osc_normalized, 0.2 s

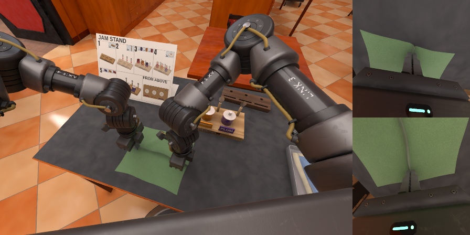R 332 -51 16, 0 0 -100, 89 -45 0, 2. L 424 126 16, 0 0 -100, 89 -45 0, 2. Base. Head -7 53. Camera 125 -9 586, 60 -7 -80, -12 -99 0

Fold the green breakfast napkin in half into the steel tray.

[-0.002, 0.000, 0.119, 0.000, 0.000, 0.000, 0.94, -0.002, -0.006, 0.119, 0.000, 0.000, 0.000, 0.95, 0.000, 0.000, 0.000, 0.000, 0.000]
